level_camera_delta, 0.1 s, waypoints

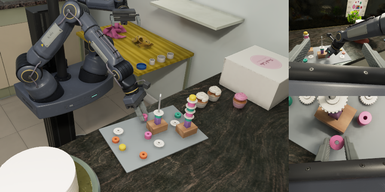R 40 733 902, 44 88 -20, -41 0 -91, 28. L -60 435 1219, 17 7 -98, -99 1 -17, 110. Camera 786, 3 57 82, 100 -6 0

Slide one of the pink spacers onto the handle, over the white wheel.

R501432499500502500472 L500500500500500500500
